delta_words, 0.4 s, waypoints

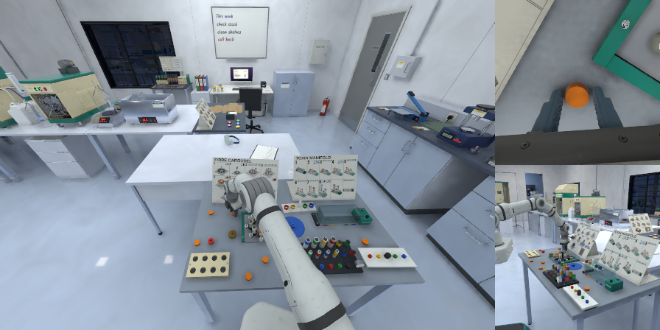R -85 841 633, 0 100 -1, 61 -1 -80, 38. Base. Camera 857, 0 60 80, 100 0 0

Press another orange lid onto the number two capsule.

R down 2 close 22 B500500500
